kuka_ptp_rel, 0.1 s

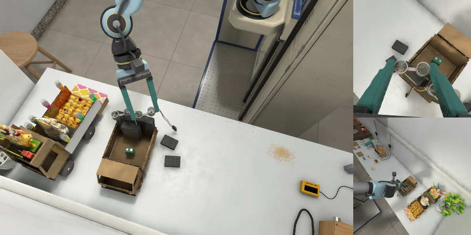R joints 56 34 27 100 -147 -41 -99, 709 -362 211, 48 37 -79, 65 -76 4, 58. Torso joints 629. Camera 965 -191 816, -40 -12 -91, -30 95 1

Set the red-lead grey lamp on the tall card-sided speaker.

PTP_REL {A1 -0.24, A2 0.56, A3 -0.32, A4 -0.26, A5 0.17, A6 0.19, A7 -0.40}
GRIP(52.1)
